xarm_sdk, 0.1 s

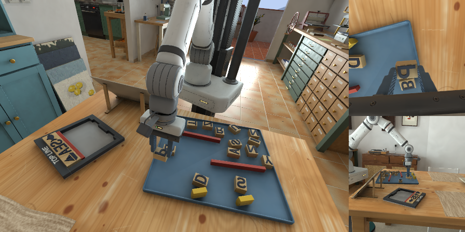R 596 181 82, 1 0 -100, 28 -96 0, 41. Base. Camera 865 386 460, -68 -43 -59, -58 81 8
arm.set_servo_cartesian([596.3, 180.7, 81.9, -179.9, -0.6, 16.4])
arm.set_gripper_position(315)
base.move(0.0, 0.0, 0.0)

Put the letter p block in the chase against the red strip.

arm.set_servo_cartesian([614.4, 121.1, 81.7, -179.9, -0.6, -1.6])
arm.set_gripper_position(238)
